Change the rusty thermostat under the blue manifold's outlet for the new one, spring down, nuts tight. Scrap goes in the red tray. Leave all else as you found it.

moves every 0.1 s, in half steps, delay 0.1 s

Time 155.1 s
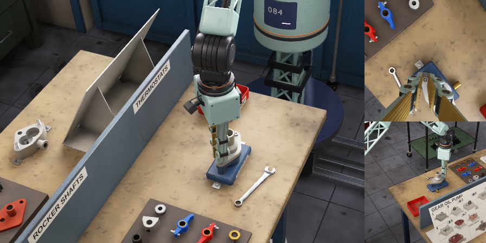C543 R501800534500600500470500595012e530641621

hold
hold
R500502500500532500500
R500502500500566500500
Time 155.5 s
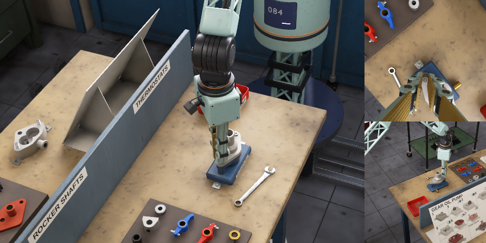C543 R501800534500600500470500595012e530641621

R500502500500584500500
R500502500500586500500
R500502500500586500500
R500502500500584500500
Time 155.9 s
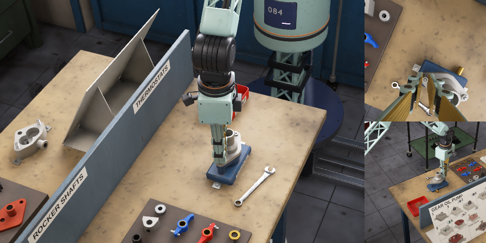C543 R501800534500600500522500598012e530641621

R500502500500584500500
R500502500500586500500
R500502500500586500500
R500502500498586499500
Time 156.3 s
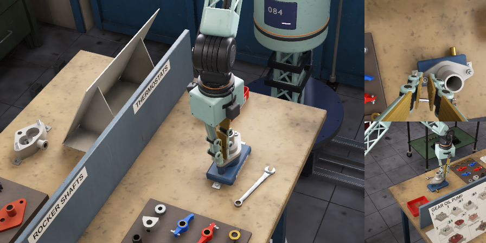C543 R501800534499600500574500568012e530641620

R500502500498584499500
R500500500500584500500
R500500500501584498500
R500500500500584500500
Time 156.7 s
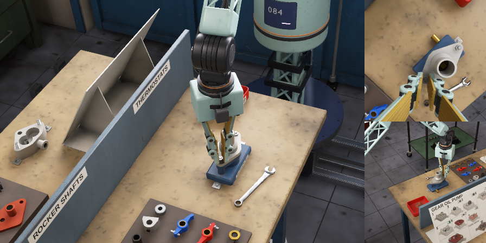C543 R500800534500600500599500513012e530641621

R500500500498584499500
R500500500500584500500
R500500500501584498500
R500500500500584500500
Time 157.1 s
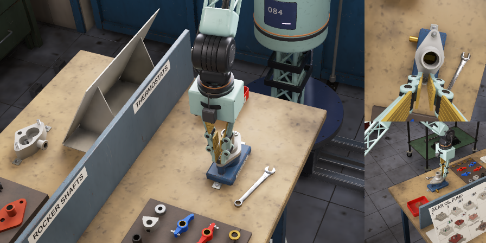C543 R500800534500600500589500454012e530641621

R500500500500584500500
R500500500500584500500
R500500500500584500500
R500500500500584500500
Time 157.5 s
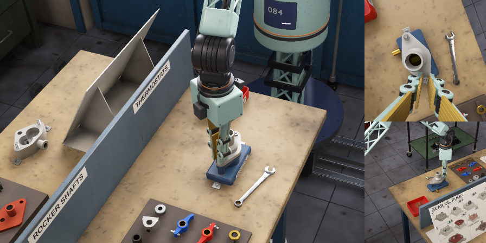C543 R500800534500600500547500412012e530641620

R500500500500584500500
R500500500498584499500
R500500500498584499500
R500500500500584500500
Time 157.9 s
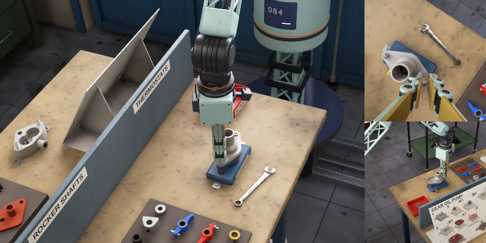C543 R500800534500600500488500401012e530641620

R500500500500584500500
R500500500500584500500
R500500500500584500500
R500500500500584500500
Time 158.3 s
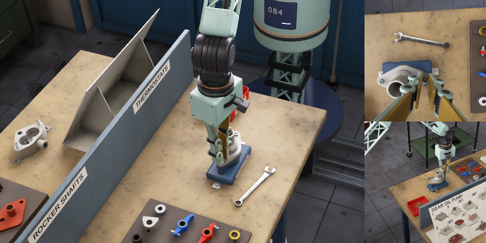C543 R500800534500600500433500426012e530641621

R500500500500584500500
R500500500498584499500
R500500500500584500500
R500500500500570500510
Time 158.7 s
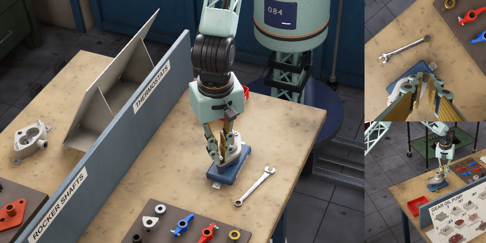C543 R500800534500600500403500477012e530641621

R500500500500538500508
hold
hold
hold
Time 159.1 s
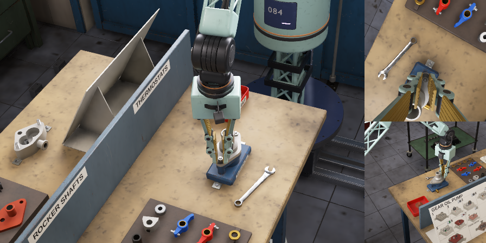C543 R500800534500600500400500509020e530641621

hold
R500500500501484498500
R500498500504452498500
R500498497505428496500
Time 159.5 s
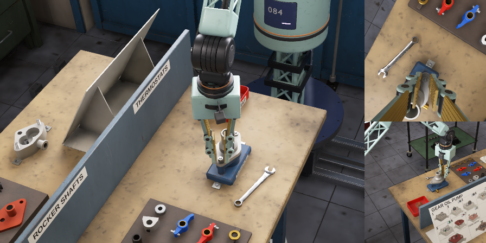C543 R500800534501600500400501501020e530641620

R500498497505418496500
R498500499505416493500
R500500500503416492500
R498500499502416494500
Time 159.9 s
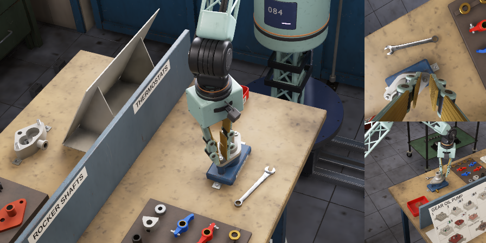C543 R500800534502600505417505445020e529644619

R500500500499416494500
R501500498499414494500
R500500500499414494500
R500500500496414495500
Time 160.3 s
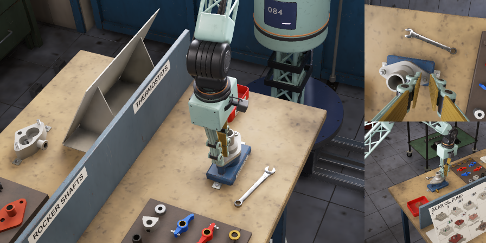C543 R500800534503600506464507407020e529646618

R499500502496414495500
R499500502496414495500
R501500498498414496500
R500500500498414496500
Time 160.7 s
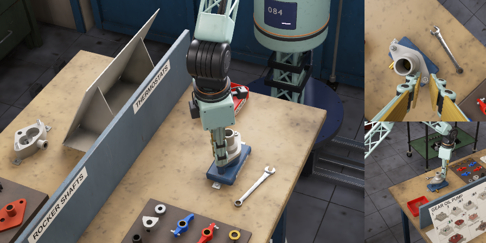C543 R500800534503600506525505403020e529645618

R500500500497414493500
R500500500497414493500
R500498500497414493500
R500500500498414496500
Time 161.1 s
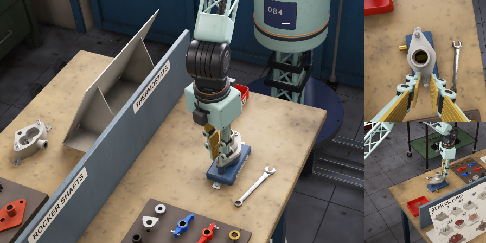C543 R500800534503600506577501436020e529646618

R498502499498414496500
R500500500496414495500
R500498500496414495500
R500500500496414495500
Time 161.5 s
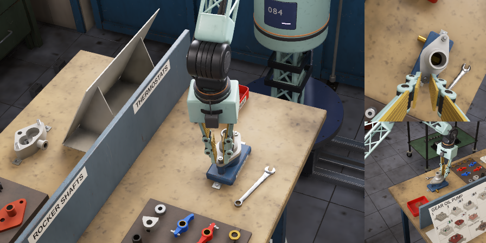C543 R500800533503600506599498485020e529646618

R501502498499414494500
R500500500499414494500
R500498500498414496500
R499500502496414495500
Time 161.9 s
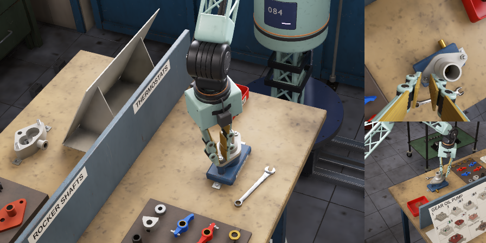C543 R500800534503600507585494552020e529646618

R500500500496414495500
R500502500496414495500
R502500501495416497500
R502502501494416498500
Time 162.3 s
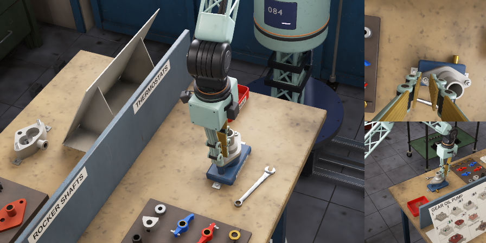C543 R500800534503600506539494592020e529645618

R500500500493418500500
R502500501492418501500
R500502503492416501500
R500502503494432501487
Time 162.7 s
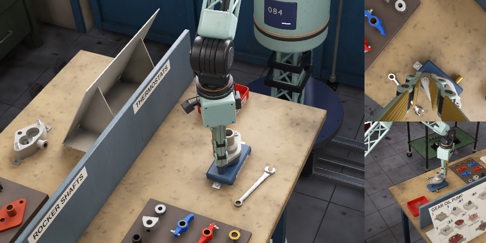C543 R500800534501600502480499598020e530643620

R500500500497464500500
hold
hold
hold
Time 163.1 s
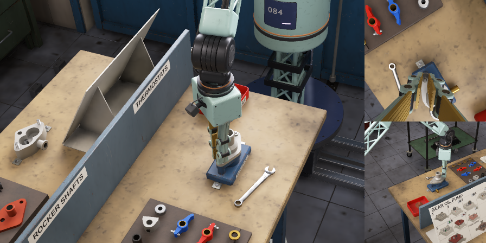C543 R500800534500600500458500591012e530641621

hold
R500500500500516500500
R500500500500548500500
R500500500500574500500
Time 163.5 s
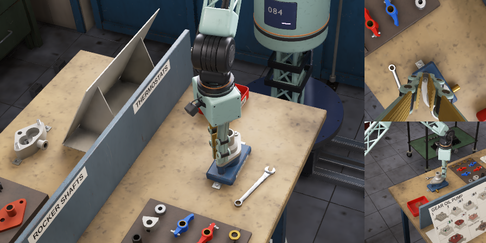C543 R500800534500600500465500594012e530641621

R500500500500584500500
R500500500500586500500
R500500500500586500500
R500500500500586500500
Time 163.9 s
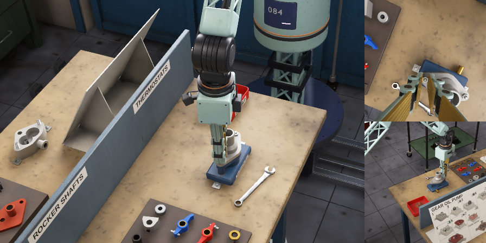C543 R500800534500600500525500597012e530641621

R500500500500586500500
R500500500500586500500
R500500500500586500500
R500500500500586500500
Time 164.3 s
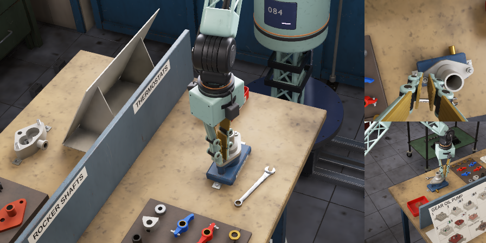C543 R500800534499600500571500570012e530641620

R500500500501586498500
R500500500498586499500
R500500500498586499500
R500500500500588500500
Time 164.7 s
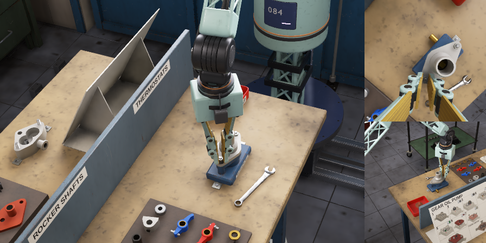C543 R500801534500600500600500508012e530641620

R500500500501588498500
R500500500500586500500
R500500500500586500500
R500500500500586500500
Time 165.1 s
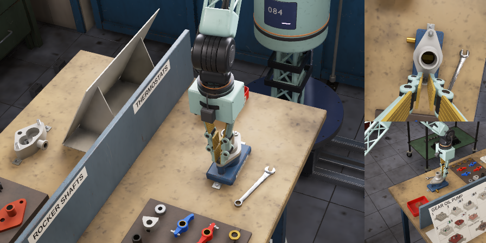C543 R500801534500600500585500448012e530641620

R500500500500586500500
R500500500498586499500
R500500500500586500500
R500500500500586500500
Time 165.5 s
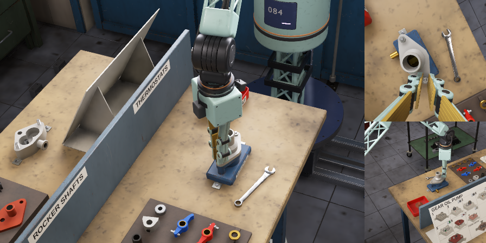C543 R500801534500600500538500408012e530641621

R500500500500586500500
R500500500500586500500
R500500500498586499500
R500500500500586500500
